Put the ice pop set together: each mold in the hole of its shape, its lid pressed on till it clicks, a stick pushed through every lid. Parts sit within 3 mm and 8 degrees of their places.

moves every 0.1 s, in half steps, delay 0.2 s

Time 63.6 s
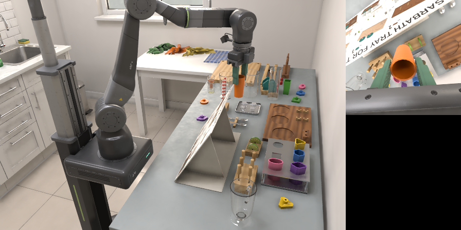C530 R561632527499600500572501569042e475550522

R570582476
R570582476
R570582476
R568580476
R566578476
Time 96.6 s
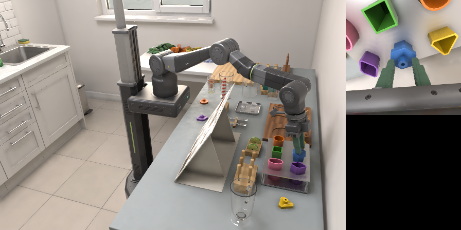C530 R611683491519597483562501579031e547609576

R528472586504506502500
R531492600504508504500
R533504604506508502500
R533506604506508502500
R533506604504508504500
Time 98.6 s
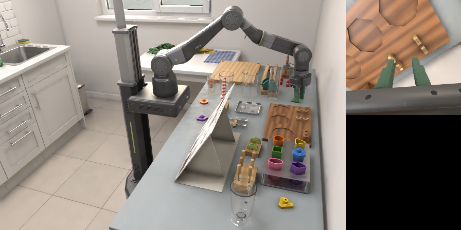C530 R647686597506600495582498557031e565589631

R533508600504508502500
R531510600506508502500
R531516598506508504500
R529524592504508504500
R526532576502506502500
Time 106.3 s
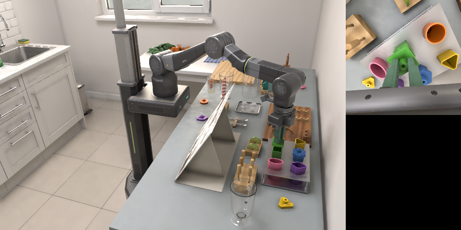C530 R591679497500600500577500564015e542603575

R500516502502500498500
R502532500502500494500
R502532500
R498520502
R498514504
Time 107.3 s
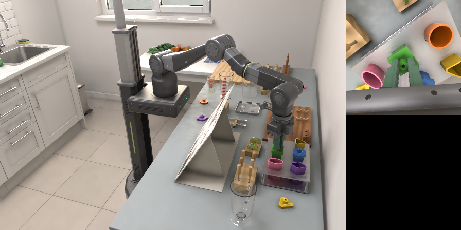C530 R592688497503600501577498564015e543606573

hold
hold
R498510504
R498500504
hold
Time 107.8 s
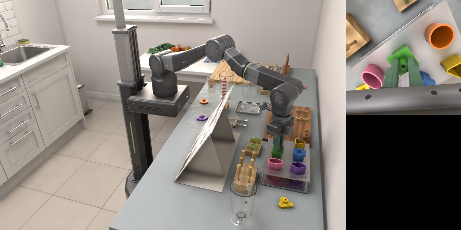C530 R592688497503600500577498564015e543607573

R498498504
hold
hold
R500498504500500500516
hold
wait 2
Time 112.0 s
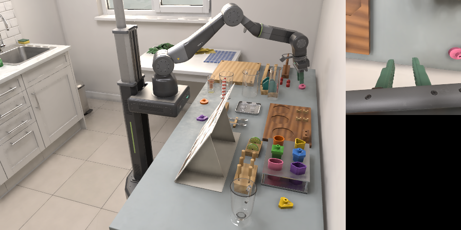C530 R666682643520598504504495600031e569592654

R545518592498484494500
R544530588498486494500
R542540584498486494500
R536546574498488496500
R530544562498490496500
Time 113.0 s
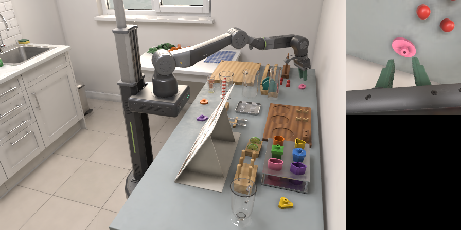C530 R685699682525597504482500598031e579628673

hold
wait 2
R496496496
R494496496
hold
R496498498
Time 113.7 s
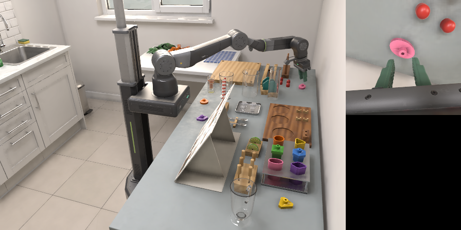C530 R685700682525597505482500598031e579627673

hold
hold
R498508500502502500500
R498524500502504500500
R498534500500504500500
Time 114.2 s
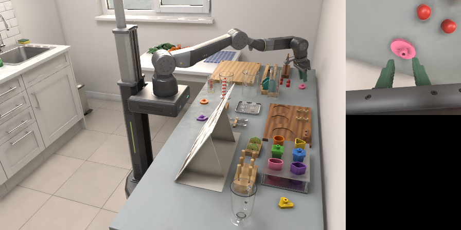C530 R685700682525597505482500598031e579628673

R498532500
R498524500
R498514498
R496506498
hold
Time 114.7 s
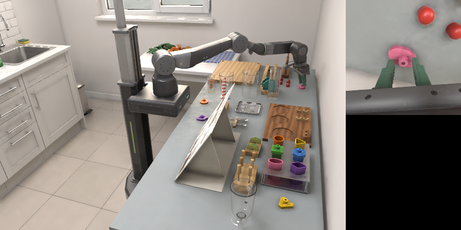C530 R686708682525597504484500599031e580633673

hold
hold
R496498500500500500469
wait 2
R498498498
hold
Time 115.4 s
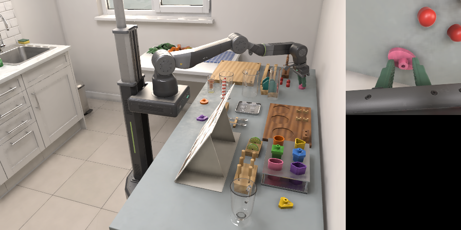C530 R685709682525597504484500599031e580633673

hold
hold
R496484498
R496464498500502500500
R488442486502504500500
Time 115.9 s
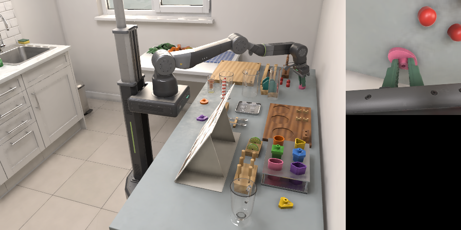C530 R686709682525597504484500599016e580634673

R478432470502508502500
R466426450502516504500
R456434436504520508500
R450440426506522508500
R448446420504524508500
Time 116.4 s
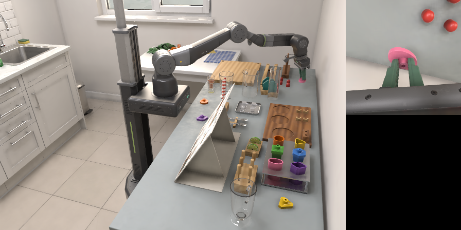C530 R681693674524597504493498600016e577617670

R446454418504526508500
R444464416504528508500
R442472414504528508500
R442474412504528510500
R442476410502528510500
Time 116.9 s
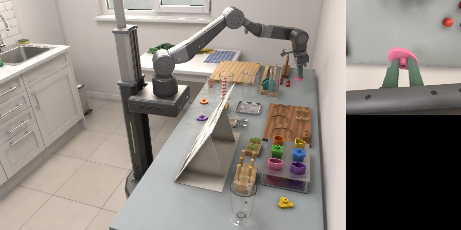C530 R665680650517598503520493598016e568591656

R442476410502528508500
R442476412502528508500
R442476412502528508500
R442476412502528508500
R442476412500528508500
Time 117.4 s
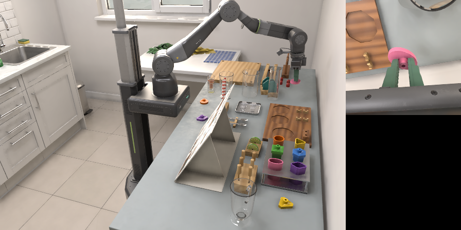C530 R651674625510599502546494589016e561580644

R442476414500528508500
R444476414500528508500
R444476416500528508500
R448478422500526508500
R458482436498520506500
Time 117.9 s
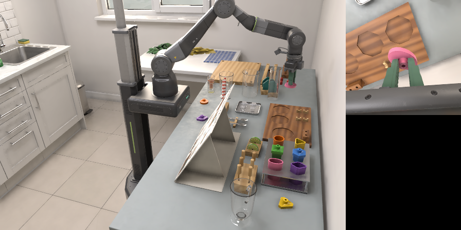C530 R637669604504600501566497575016e555575635

R468486452498516504500
R480492472
R490496490500504502500
hold
hold
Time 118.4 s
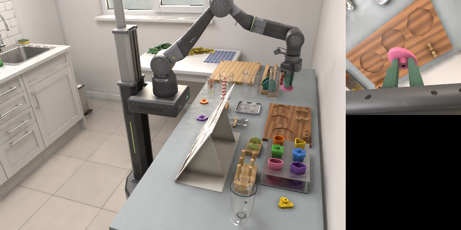C530 R629665590500600500577500564016e551572628

hold
hold
hold
R500500502
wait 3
B500499500
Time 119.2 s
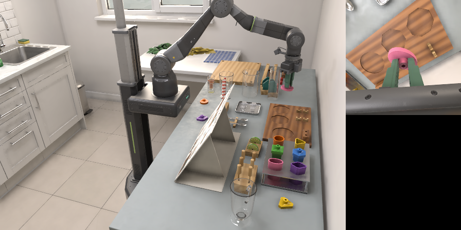C530 R629666590500600500577500564016e551572628

B500493500
B500483500
B500472499
B501462499
B501454499
B501446499
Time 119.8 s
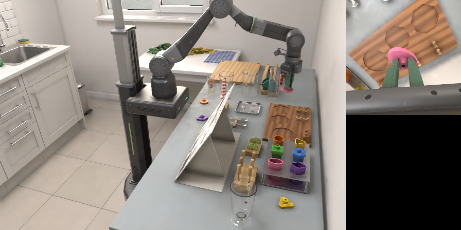C530 R626666582499600500577500564016e547572617

B501441499
B501436499
B500434498
B500433498
B501434499
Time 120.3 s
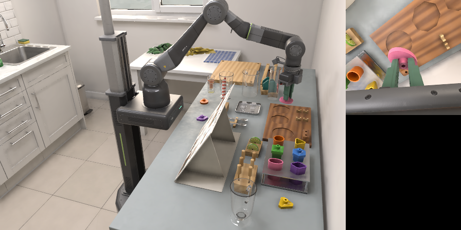C530 R616666552500600500577500564016e537572586

B501437499
B501441499
B501447499
B501455499
B500464499
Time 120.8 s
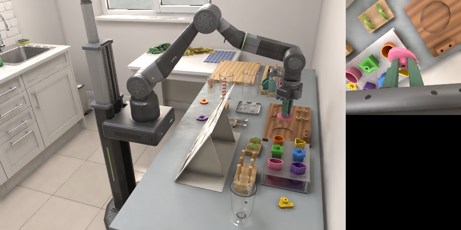C530 R603666518500600500578500563016e525572554

B500473499
B500484499
B500494500
hold
hold
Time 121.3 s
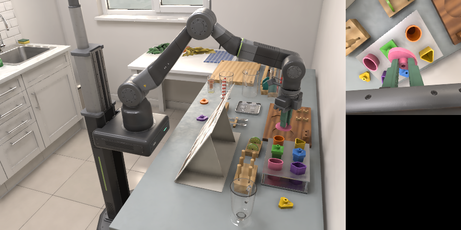C530 R598666503500600500578500563016e521572542

hold
hold
hold
hold
R490492486496506498500
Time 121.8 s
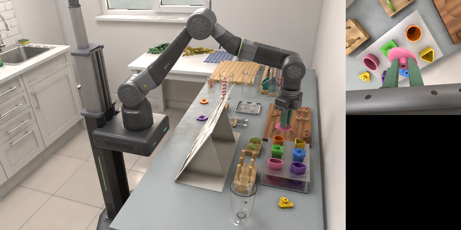C530 R598666504500600500578500563016e521572542

R482490470492512496500
R472500454488518494500
R466516442484522494500
R462528434482524492500
R462532434480526490500
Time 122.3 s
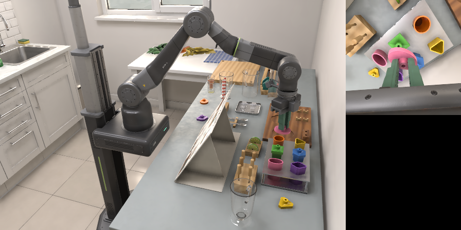C530 R593666494503600492585502552016e517569540

R466532440482524490500
R472532452486518492500
R478532466490514494500
R486526480494508496500
R494514492
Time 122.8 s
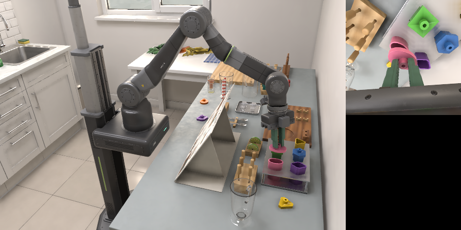C530 R585676480507597477594501535016e516569536

hold
hold
hold
R498516502498500498500
R500532502496500498500
R500534502
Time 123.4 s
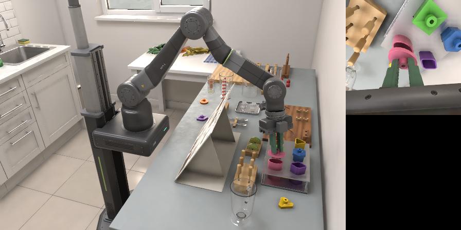C530 R585678478508597476594500534016e516570535

R498524500
R498516500
R498514500
R498514502
R498512502
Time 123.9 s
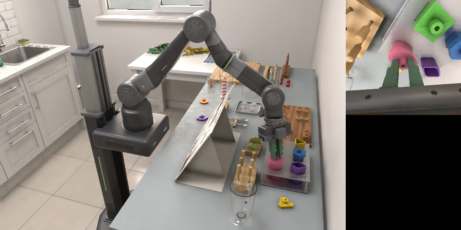C530 R585686478509596474594501534016e519573534

R498514502
R498518500
R498516500500500500500
hold
R496508502
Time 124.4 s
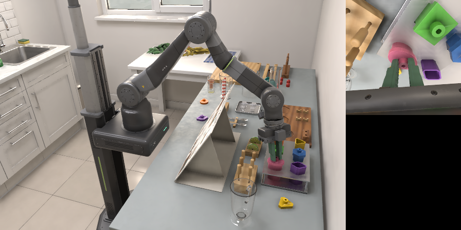C530 R585687478509596474594500534016e520574534

R496500502
hold
hold
R498498502500500500500
hold
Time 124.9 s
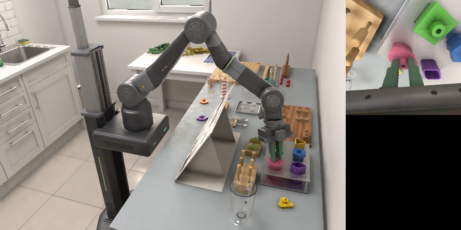C530 R585687478509596474594500533016e519573534

hold
hold
R498498500500500500515
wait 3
R498496502
R498482500
R498464496502500502500
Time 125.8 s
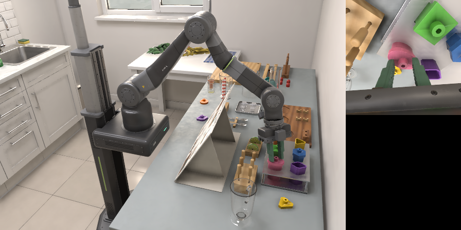C530 R585687478509596474594500533031e519573534

R498458474508498504500
R498464446514498504500
R500494424518498506500
R500528416520498508500
R500554420520498506500
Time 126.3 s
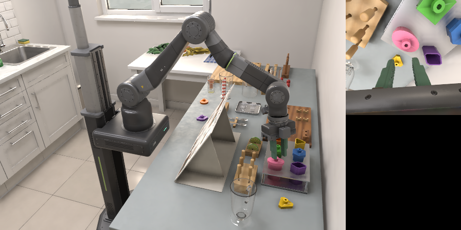C530 R585679468506598483594500535031e518575527

R500562428518498506500
R498560440514498504500
R500556452510498502500
R500546470506498502500
R500536484504500502500
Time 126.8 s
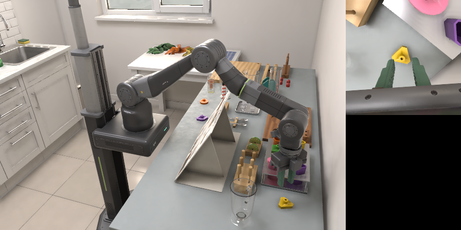C530 R586695449501600498593500537031e525597510

R498518494
R498506498
hold
hold
hold
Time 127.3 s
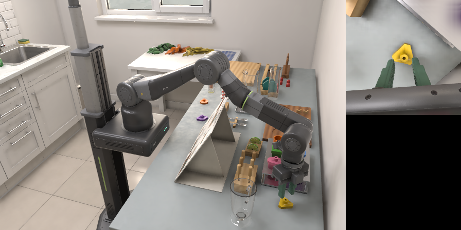C530 R586701447500600500593500537031e527603507

hold
hold
R500496504
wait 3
R498514500
R500528500
R500534500
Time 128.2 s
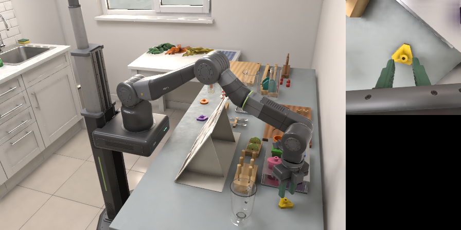C530 R586702447500600500593500537031e527603507

R500530502
R498522502
R498514502
hold
hold
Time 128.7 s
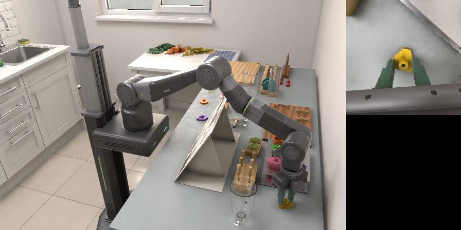C530 R586709447500600500593500537031e529608506

hold
R498498502500500500469
hold
hold
hold
hold
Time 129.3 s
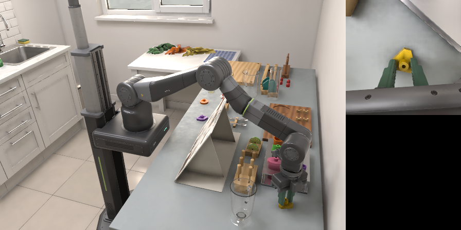C530 R586709447500600500593500537016e529608506

hold
R500488502
R500470502
R502448508
R506430518500498500500
R512418532
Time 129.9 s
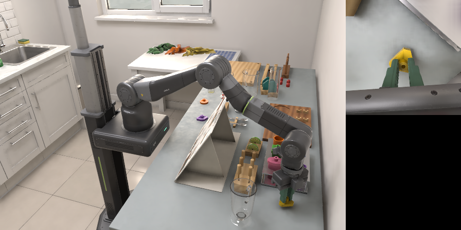C530 R587704447500600500593500537016e528604507

R520416544500498500500
R526416554500496500500
R528418558500496500500
R530430564500496500500
R536450576500496500500
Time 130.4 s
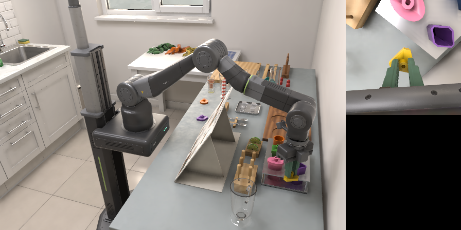C530 R592682459500600500592500539016e526591516

R542472586500494500500
R544488590500494500500
R543496592500494500500
R545498592500494500500
R546498590500494500500
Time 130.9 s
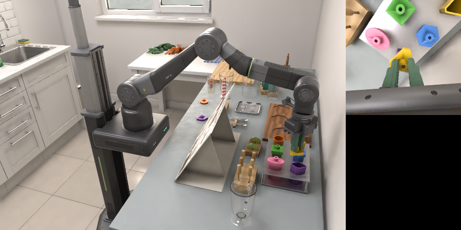C530 R604675481500600500590500544016e529587529

R544498588502496500500
R538502580502496500500
R530506568500496498500
R524512550500496498500
R514516532
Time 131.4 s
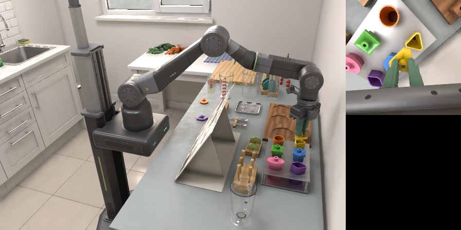C530 R615675504500600500588500548016e534589541

R506516518
hold
R498500502
hold
hold
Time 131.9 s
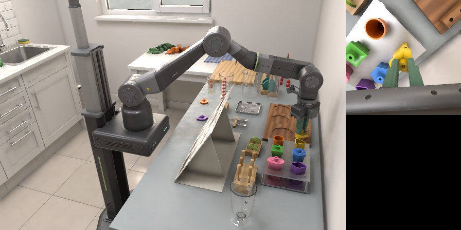C530 R617678509500600500587500549016e536590543

hold
hold
R498498498
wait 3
R496518498500498500500
R496534498
R498534500
